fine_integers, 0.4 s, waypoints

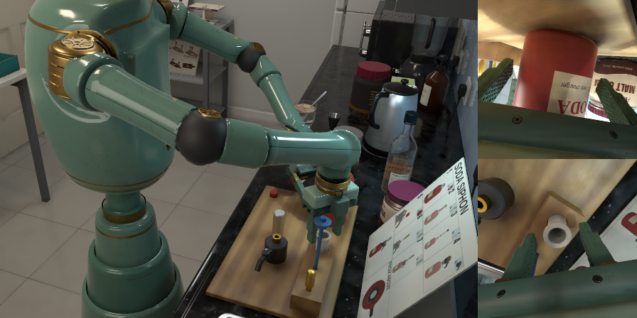R 556 -232 96, 0 0 -100, 83 56 0, 56. L 572 -40 62, 48 -74 -48, 84 54 1, 110. Base. Camera 465 -1059 740, -11 86 -50, 99 15 4
55614,-23186,9563,14758,27682,29,5594,57168,-4006,6202,10270,18580,-6010,11000,0,0,0

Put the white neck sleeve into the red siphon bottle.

55635,-23165,9606,14754,27675,39,5594,57924,-5145,5929,10250,18661,-6143,11000,31,38,-2
